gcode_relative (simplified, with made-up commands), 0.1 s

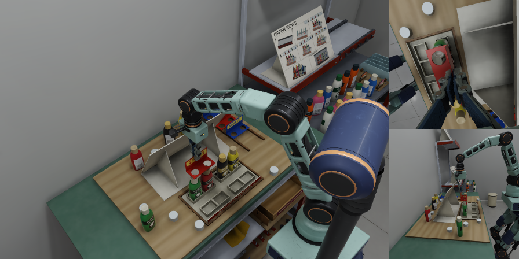R 506 129 229, 0 -1 -100, 100 1 0, 1. Base. Camera -199 662 1239, 57 -43 -70, -65 -76 -6

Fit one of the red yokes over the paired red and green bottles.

G91 G1 X-0.3 Y1.8 Z-0.7 A0.0 B0.0 C0.0 S0.0
